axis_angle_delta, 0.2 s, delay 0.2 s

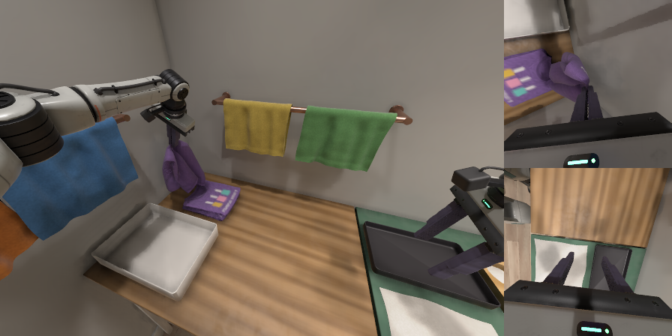R 407 -317 1013, 10 7 -99, 98 -17 9, 69. L 689 419 1061, 32 44 -84, 14 86 50, 4. Base. Head 10 35. Camera 157 16 1357, 81 14 -57, 18 -98 0

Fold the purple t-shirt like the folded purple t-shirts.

right position: 0.0 0.0 0.0; rotation: -0.05 -0.31 -0.95 0.1
left position: 0.0 0.0 0.0; rotation: 0.27 -0.59 0.76 0.1; gripper: 0.0
base: 0.0 0.0 0.0
head: 0.1 -0.1
